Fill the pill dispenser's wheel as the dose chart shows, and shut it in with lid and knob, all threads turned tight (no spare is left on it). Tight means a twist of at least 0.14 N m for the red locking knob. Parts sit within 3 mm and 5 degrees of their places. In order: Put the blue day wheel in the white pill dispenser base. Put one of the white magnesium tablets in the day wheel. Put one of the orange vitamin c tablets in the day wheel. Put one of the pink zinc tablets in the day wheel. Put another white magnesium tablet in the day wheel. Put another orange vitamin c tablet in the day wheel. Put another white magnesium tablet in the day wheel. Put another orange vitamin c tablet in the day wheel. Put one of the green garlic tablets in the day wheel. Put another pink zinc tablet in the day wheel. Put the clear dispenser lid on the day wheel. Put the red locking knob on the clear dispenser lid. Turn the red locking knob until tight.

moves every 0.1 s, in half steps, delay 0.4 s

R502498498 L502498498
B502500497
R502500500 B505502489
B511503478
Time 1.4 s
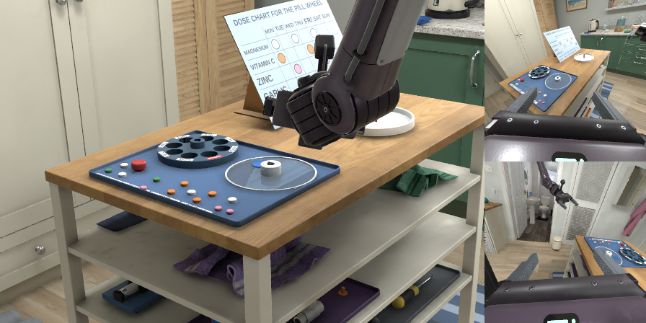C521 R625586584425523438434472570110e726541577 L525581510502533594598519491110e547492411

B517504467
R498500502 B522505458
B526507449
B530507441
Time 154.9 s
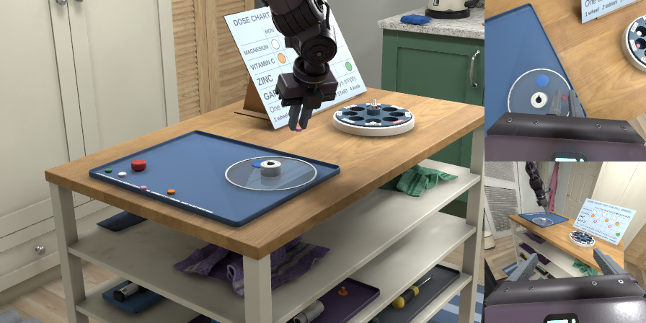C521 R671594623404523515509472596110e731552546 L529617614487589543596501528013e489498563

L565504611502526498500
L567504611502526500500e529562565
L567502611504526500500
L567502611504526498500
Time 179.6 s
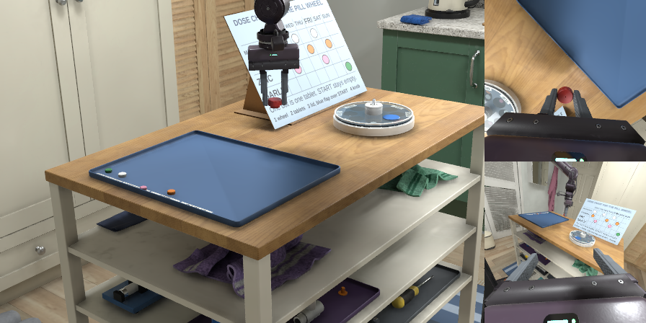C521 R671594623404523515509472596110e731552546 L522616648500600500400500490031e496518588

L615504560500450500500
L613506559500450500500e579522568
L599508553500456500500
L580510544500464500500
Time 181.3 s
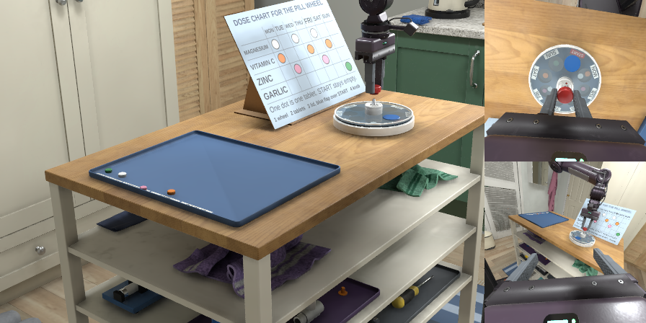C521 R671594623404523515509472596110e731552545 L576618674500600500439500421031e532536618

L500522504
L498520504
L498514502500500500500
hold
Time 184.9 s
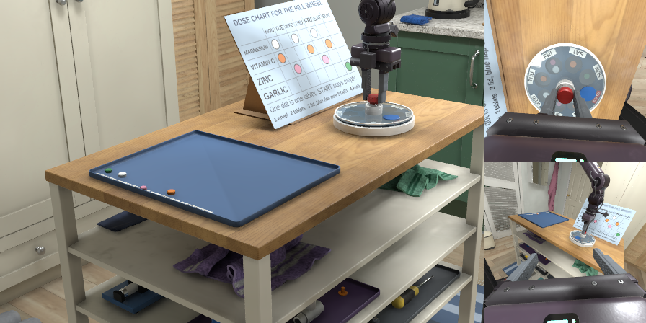C521 R671594623404523515509472596110e731552545 L576624674500600501560501420031e539510630

L498508504500544500500e502492502
L498508504500524498500e500492502
hold
hold
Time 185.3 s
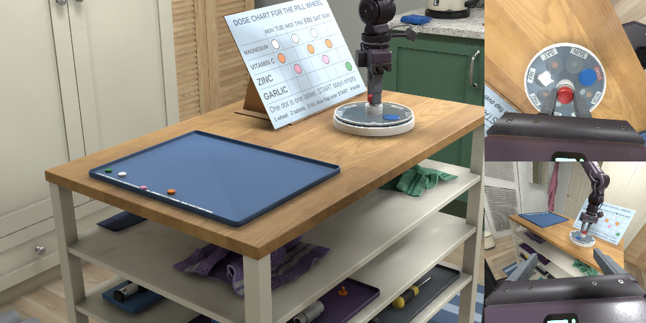C521 R671594623404523515509472596110e731552545 L576624674500600500504500400031e539510630

hold
L498508504500500500512
hold
hold
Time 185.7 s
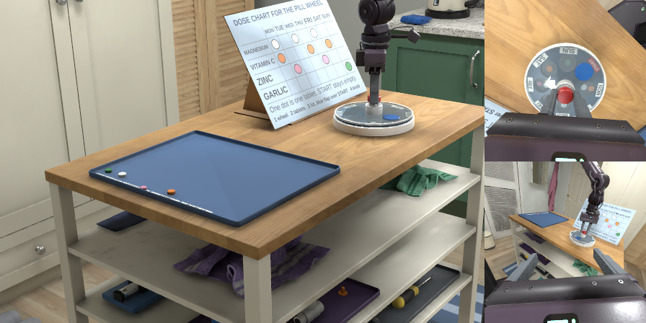C521 R671594623404523515509472596110e731552545 L576624674500600500483500401031e539510630

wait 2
L498506504
L498502502500490500500
L498500502500476500500
L498500504498458500500
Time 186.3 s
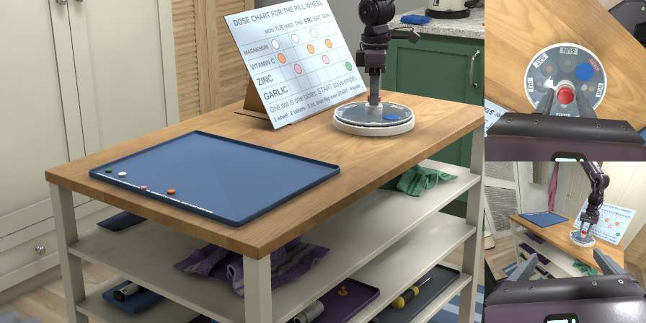C521 R671594623404523515509472596110e731552545 L576625674500600500483500401043e539510630

L500504504498440500500
L500506504500420500500
L498504504500404500500
L498504504500396500500
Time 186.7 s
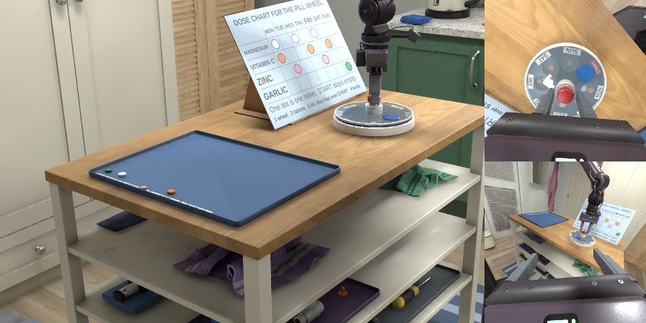C521 R671594623404523515509472596110e731552545 L576624674500600500501500400043e538511629

L498504504500392500500
L498506504500392500500
L498506504500392500500
L498506502500392500500
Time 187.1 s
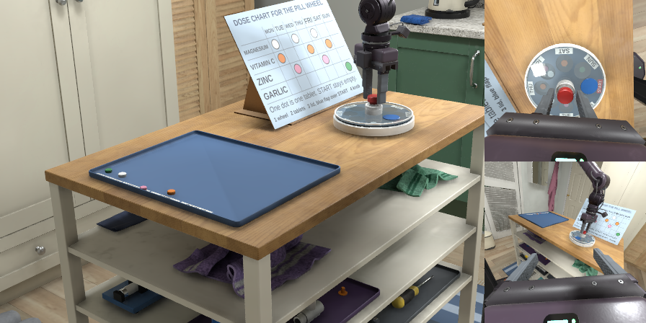C521 R671594623404523515509472596110e731552545 L576624674500600500565500424043e536516627

L498504502500392500500
L498504504500392500500e496512494
L500504504500392498500
L500506504500392498500
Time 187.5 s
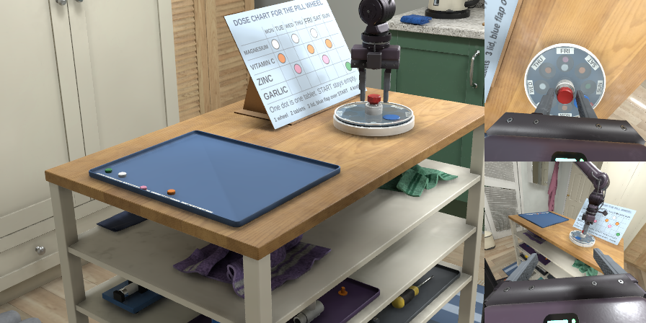C521 R671594623404523515509472596110e731552545 L576624674500600500600500496043e534521625

L498506504498392500500
L498506504498394500500
L498506504500394500500
L498504504500392500500
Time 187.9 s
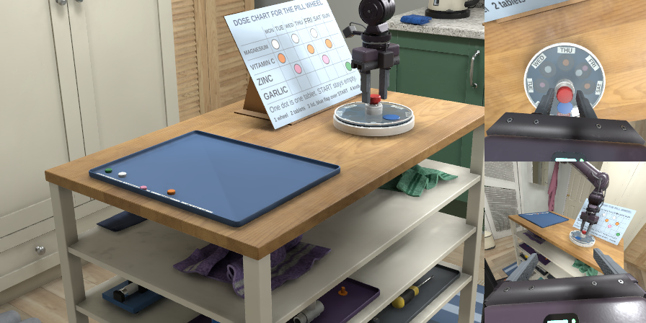C521 R671594623404523515509472596110e731552545 L576624674500600501571499570043e533526623

L498504502500392500500
L500506504500400500500e502510496
L498506504498412500500
L498504504498430498500
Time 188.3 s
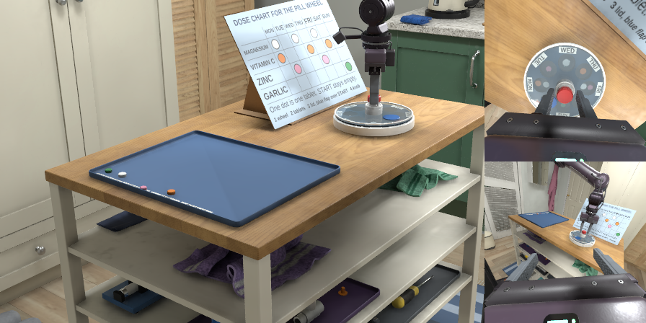C521 R671594623404523515509472596110e731552545 L576624674500600500497500600043e533530621

L500506502500448500500
L498506502500468500500
L498504504
hold
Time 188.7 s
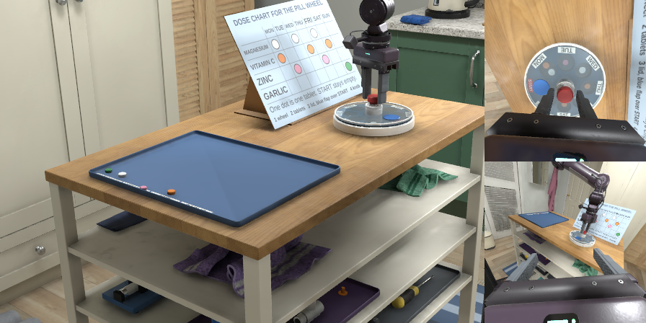C521 R671594623404523515509472596110e731552545 L576624674500600500436500577043e533533620

hold
L500506504500500500492
hold
hold
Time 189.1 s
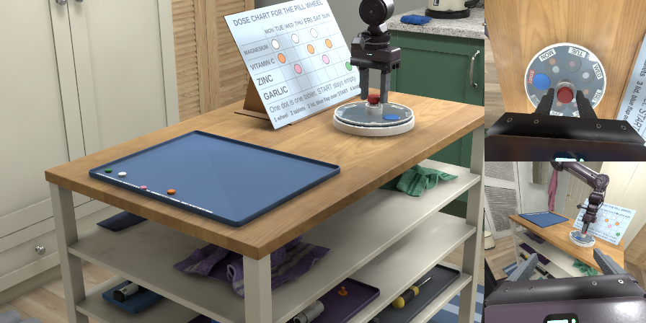C521 R671594623404523515509472596110e731552545 L576624674500600500426500567043e533534620

L498504504
L498504504498500500492
hold
L498504504500500500492
hold
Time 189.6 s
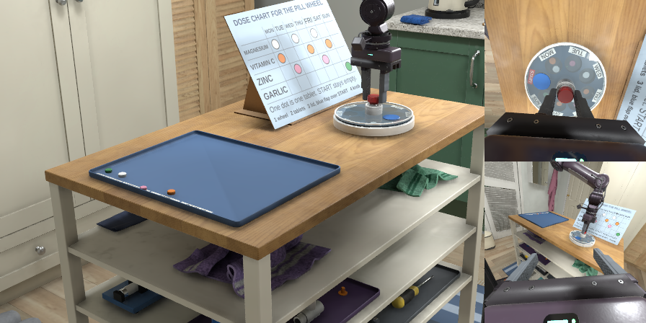C521 R671594623404523515509472596110e731552545 L576624674500600501426500567035e533534620

L498506504500508500500
L498506504500524500500
L498508504500542500500
L498508504500562500500
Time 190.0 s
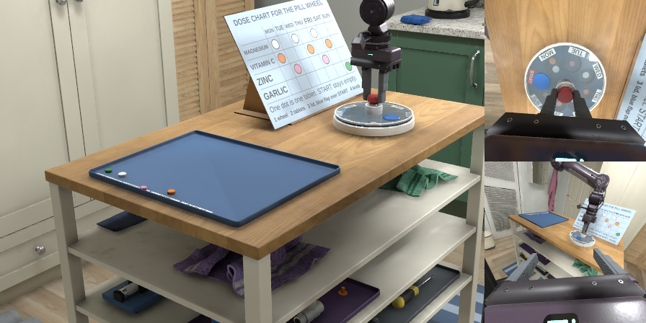C521 R671594623404523515509472596110e731552545 L576624674500600500426500567031e533534620

L498508504500578500500
L498508504500590500500
L498508504500596500500
L498508504500598500500
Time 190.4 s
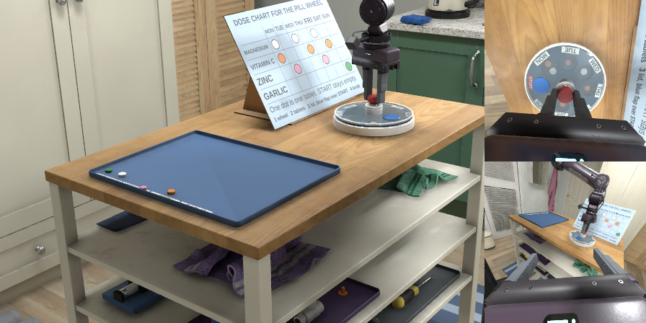C521 R671594623404523515509472596110e731552545 L576624674500600500449500586031e533532621

L498508504500598500500
L498508504500598500500e501472512
L498508506500598500500e503472512
L498506506500598500500
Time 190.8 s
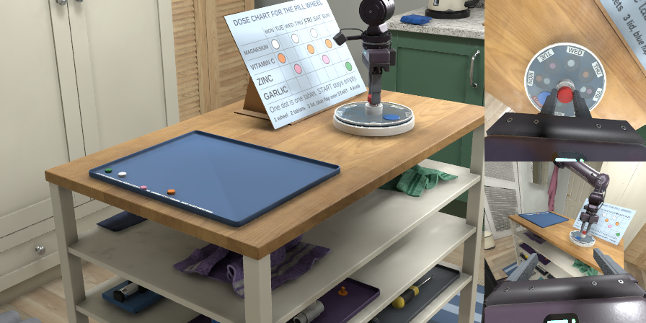C521 R671594623404523515509472596110e731552545 L576624674500600500518500598031e533529622

L498506506500600500500
L498506506500600500500
L498506506500598500500
L498506506500598500500
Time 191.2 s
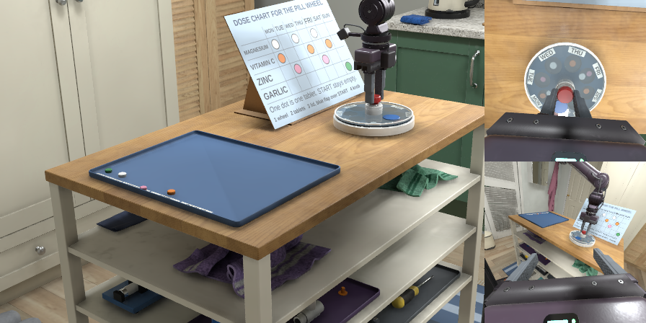C521 R671594623404523515509472596110e731552545 L576624674500600500574500567031e534525624

L500506506500598500500
L500506506500598500500
L500506506500598500500
L500506506500600500500
